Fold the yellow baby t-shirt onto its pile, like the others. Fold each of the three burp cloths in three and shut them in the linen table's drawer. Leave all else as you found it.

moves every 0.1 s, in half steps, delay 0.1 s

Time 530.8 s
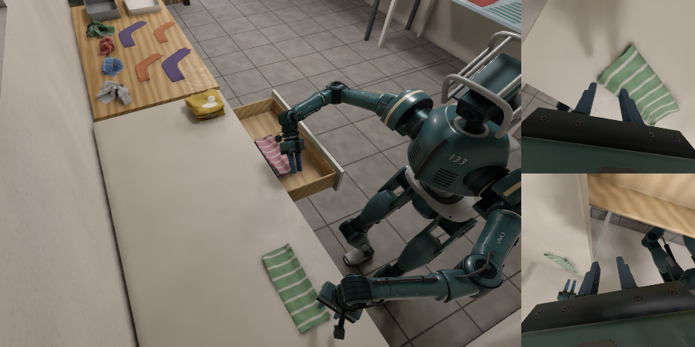C550 R539739449521573435565540565031e584705534 L549739317489599507417487553041e630683321

R509468404500478503500e443498428
R511464408504478505500e444488423
R514460412507478507500e448478421
R516458416510478510500e452468422
R516456423511480513500e457458423
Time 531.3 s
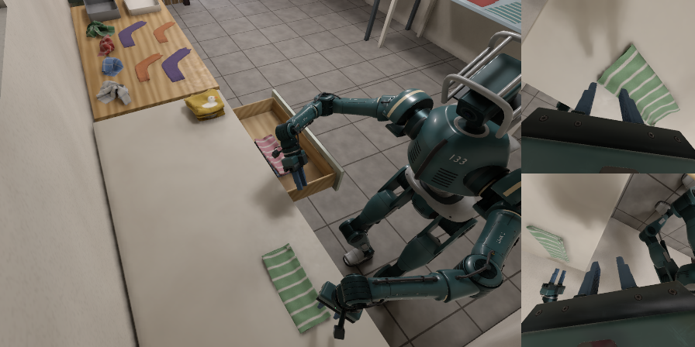C550 R541730423532575442549539578031e568704514 L549739317489599507417487553041e630683321

R517456431514480515500e464452426
R517456438516482516500e470444428
R515456444516484519500e477438432
R512458452515486520500e484436440
R512458459515490520500e489442443
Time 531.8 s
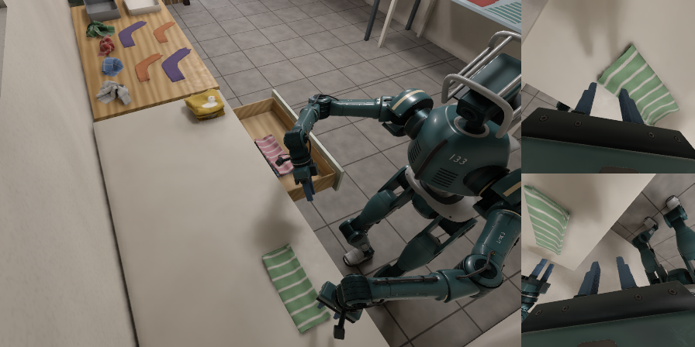C550 R546718405529587459529533590031e559691494 L549739317489599507417487553041e630683321

R510460465517492522500e495442445
R508464469517492522500e500442451
R506466475515494520500e504442459
R505468479513496516500e507448466
R503470485511498515500e508456469
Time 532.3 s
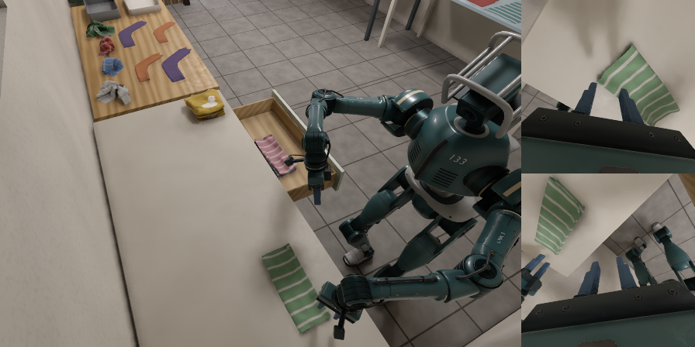C550 R548708396514596475516523596031e558675480 L549739317489599507417487553041e630683321

R502474487511498515500e508464474
R503478490510498514500e509466477
R500482493506498512500
R501486496504500508500
R500490497504500505500
